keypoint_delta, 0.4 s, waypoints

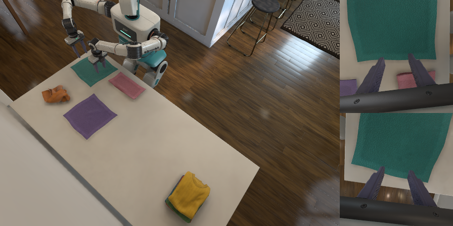R -571 1235 1154, 9 99 -6, -62 1 -79, 56. L -409 1236 1018, -8 99 7, 62 0 78, 57. Base. Camera 2128, 8 88 47, 100 -9 0

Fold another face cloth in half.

R508575519502500493490499502 L499573504506501497496501506
